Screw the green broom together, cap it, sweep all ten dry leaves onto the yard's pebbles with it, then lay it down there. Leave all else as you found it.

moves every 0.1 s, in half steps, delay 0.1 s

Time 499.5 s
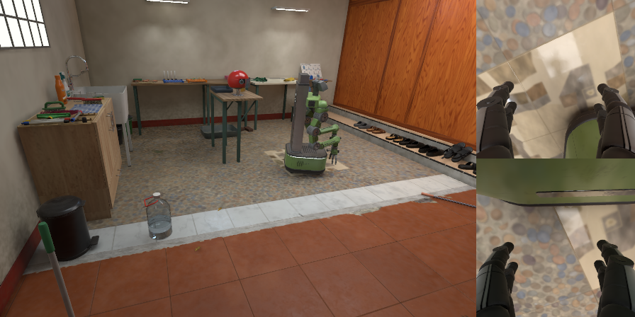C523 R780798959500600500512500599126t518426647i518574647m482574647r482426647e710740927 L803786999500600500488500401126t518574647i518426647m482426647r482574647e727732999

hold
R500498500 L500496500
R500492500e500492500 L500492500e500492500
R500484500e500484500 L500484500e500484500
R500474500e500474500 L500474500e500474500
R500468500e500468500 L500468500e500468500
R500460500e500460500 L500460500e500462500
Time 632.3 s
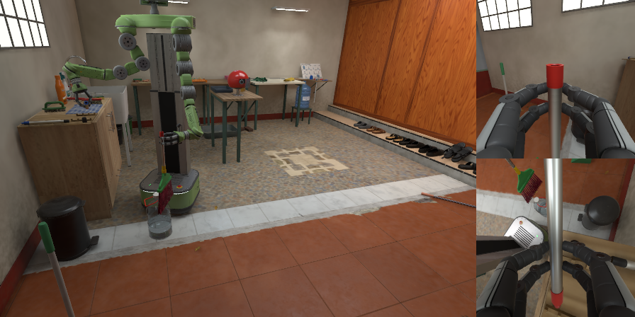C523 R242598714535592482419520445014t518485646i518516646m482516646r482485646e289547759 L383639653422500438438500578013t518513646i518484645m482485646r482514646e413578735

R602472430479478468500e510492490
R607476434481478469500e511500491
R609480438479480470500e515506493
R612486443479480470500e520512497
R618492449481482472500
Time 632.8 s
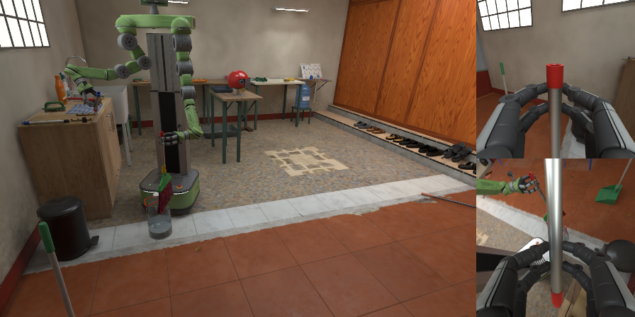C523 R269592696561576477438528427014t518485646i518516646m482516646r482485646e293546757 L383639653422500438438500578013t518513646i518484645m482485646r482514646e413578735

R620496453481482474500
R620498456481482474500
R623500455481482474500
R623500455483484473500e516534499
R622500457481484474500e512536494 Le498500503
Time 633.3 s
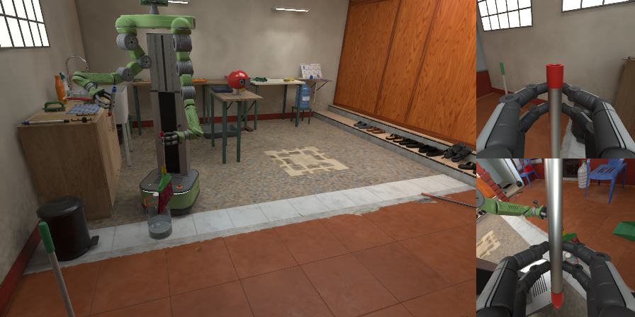C523 R300590684579557479457527414014t518485646i518516646m482516646r482485646e298551757 L383639653422500438438500578013t518513646i518484645m482485646r482514646e413578735

R620500456481482474500e509532487
R620500456483482476500 Le502494497
R621502454484484474500
R623500455481484474500
R622502457481484474500
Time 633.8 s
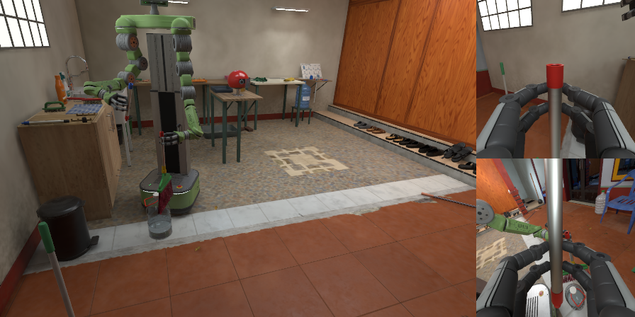C523 R331590672592536486477521405014t518485646i518516646m482516646r482485646e300558753 L383639653422500438438500578013t518513646i518484645m482485646r482514646e413578735

R620500456483484476500
R617502456485486477500
R605502460485488480500
R589504465486490482500
R570506471489492485500
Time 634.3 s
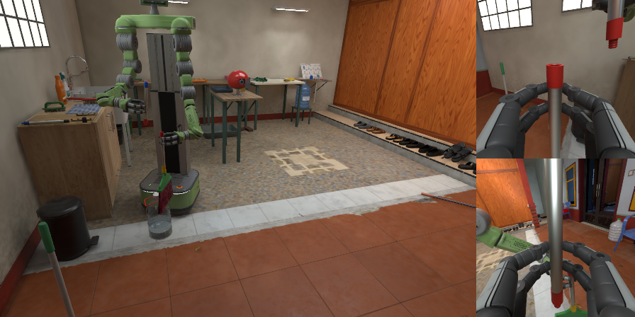C523 R361590661599515497495511401014t518485646i518516646m482516646r482485646e304561738 L383639653422500438438500578013t518513646i518484645m482485646r482514646e413578735

R554510477491492489500
R544510480493494490500
R541510480494494491500
R537510482496496492500
R532508483495496494500
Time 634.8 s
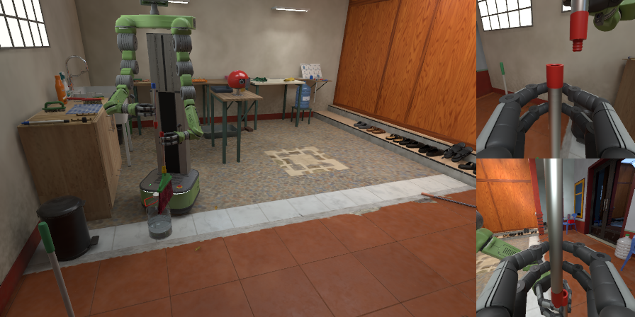C523 R376592655600504504503504400014t518485646i518516646m482516646r482485646e308560724 L383639653422500438438500578013t518513646i518484645m482485646r482514646e413578736

R525506489495498497500
R516502494497498498500
R507500500
hold
hold
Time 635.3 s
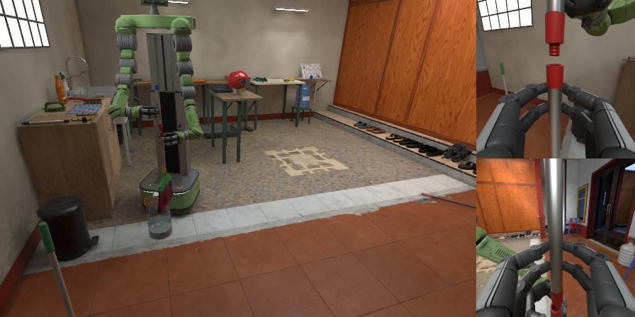C523 R382594652600500506506500400014t518485646i518516646m482516646r482485646e311558716 L383639653422500438438500578013t518513646i518484645m482485646r482514646e413578736

hold
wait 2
R496498502
hold
R498498503
hold
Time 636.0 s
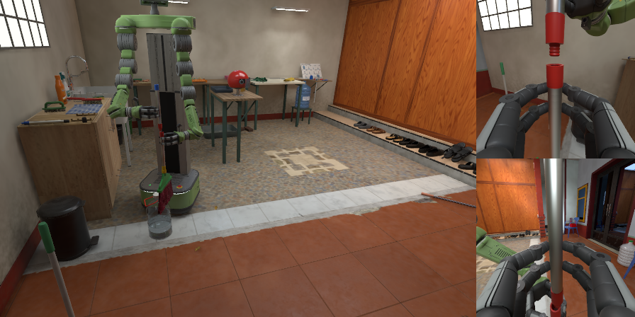C523 R381594652600500506506500400014t518485646i518516646m482516646r482485646e311558716 L383639653422500438438500578013t518513646i518484645m482485646r482514646e413578735

hold
R501502506
R503506510
R503512510
R501514508
R501512506
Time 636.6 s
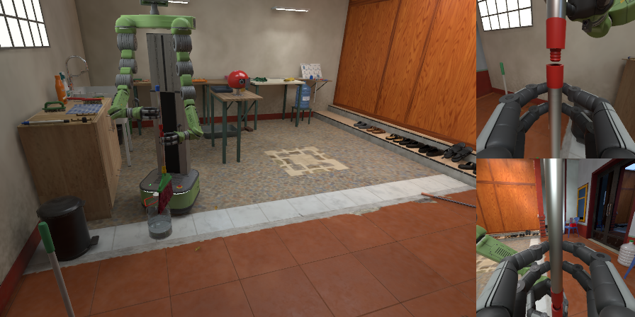C523 R382596653600500506506500400014t518485646i518516646m482516646r482485646e312558716 L383639653422500438438500578013t518513646i518484645m482485646r482514646e413578735

R500510503500502500500
R499506504500512500500
R498502506500524500500
R500500510498538499500
R502498511498546499500
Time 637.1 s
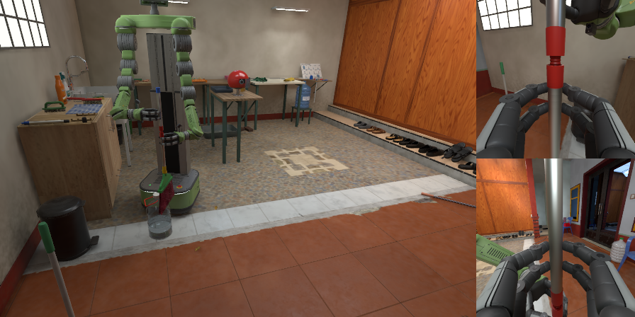C523 R383598653600501495495501400014t518485646i518516646m482516646r482485646e311561722 L383639653422500438438500578013t518513646i518484645m482485646r482514645e413578735

R501500513498548499500
R500500510498548499500
R503500507498550499500
R501500506498550499500
R503500507498550499500
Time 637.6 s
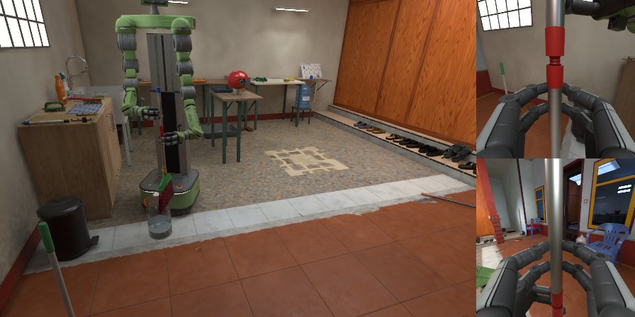C523 R383598653589500455455500411014t518485646i518516646m482516646r482485646e310569749 L383639653422500438438500578013t518513646i518484645m482485646r482514645e413578735

R503498507498550499500t500524488i500464478
R503498507498548499500
R501498506498542499500
R501498506500528500500
R500496503
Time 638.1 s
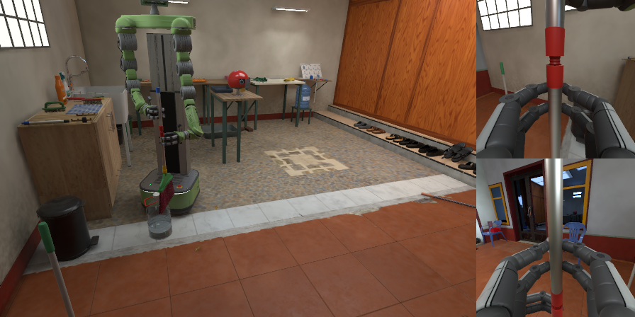C523 R383598653565500424424500435015t519485646i518516646m482516646r482485646e307573765 L383639653422500438438500578013t518513646i518484645m482485646r482514645e413578735

R499492502
R497490500498502499500
R499490502
Lr500466481
R500492500
